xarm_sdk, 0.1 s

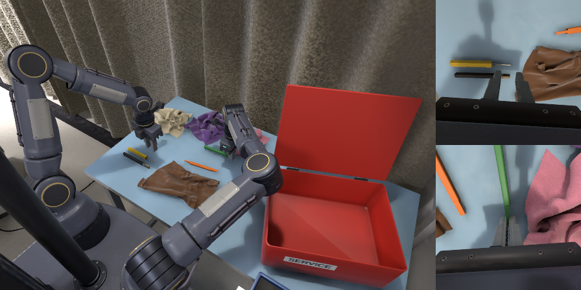R 594 -92 29, 0 0 -100, 100 0 0, 3. L 420 169 94, 0 1 -100, -6 -100 -1, 24. Base. Camera -66 -451 868, 59 38 -72, 54 -84 0
right.set_servo_cartesian([593.9, -91.8, 29.2, 179.9, 0.1, 90.3])
right.set_gripper_position(22)
left.set_servo_cartesian([420.0, 169.0, 94.4, -179.7, 0.0, -3.5])
left.set_gripper_position(185)
base.move(0.0, 0.0, 0.0)

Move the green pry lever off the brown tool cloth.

right.set_servo_cartesian([593.5, -91.8, 24.0, 179.9, 0.1, 90.3])
right.set_gripper_position(10)
left.set_servo_cartesian([419.9, 170.0, 94.2, -179.7, 0.1, 0.2])
base.move(0.1, 0.0, 0.0)
